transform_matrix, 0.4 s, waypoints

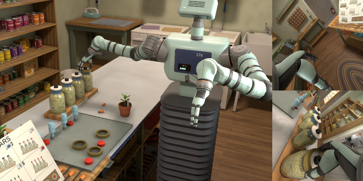R -154 -758 183, -11 -14 -98, 85 -53 -2, 66, tips 13 1 105, 18 78 106, 3 79 105. L 553 109 323, 0 0 -100, -100 0 0, 81, tips 13 10 103, 18 -89 104, 3 -90 105. Base. Camera 1678 261 901, -87 -31 -39, -34 94 2
right matrix: 0.517 0.849 -0.111 -0.154 0.838 -0.528 -0.139 -0.758 -0.176 -0.021 -0.984 0.183; gripper: 0.066; thumb: 0.013 0.001 0.105; index: 0.018 0.078 0.106; middle: 0.003 0.079 0.105
left matrix: 0.001 -1.000 0.000 0.553 -1.000 -0.001 0.002 0.109 -0.002 0.000 -1.000 0.323; gripper: 0.081; thumb: 0.013 0.010 0.103; index: 0.018 -0.089 0.104; middle: 0.003 -0.090 0.105
base: 0.000 0.000 0.000

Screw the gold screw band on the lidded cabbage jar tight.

right matrix: 0.963 0.202 -0.181 -0.151 0.202 -0.979 -0.017 -0.760 -0.181 -0.020 -0.983 0.183; gripper: 0.051; thumb: 0.015 0.038 0.100; index: 0.017 0.054 0.105; middle: 0.004 0.066 0.104
left matrix: 0.000 -1.000 -0.001 0.555 -1.000 0.000 0.001 0.109 -0.001 0.001 -1.000 0.322
